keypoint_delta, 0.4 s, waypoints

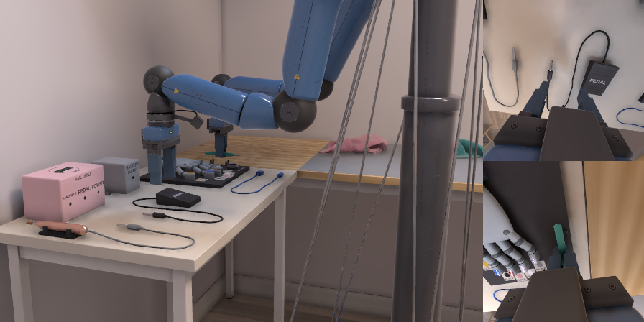R -69 335 1711, -3 100 0, 34 1 94, 10. L -188 294 1222, 0 100 0, 33 0 94, 60. Base. Camera 387, 0 21 98, 100 0 0

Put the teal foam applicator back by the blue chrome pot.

R501518500503500511496500493 L500500500 B500500500
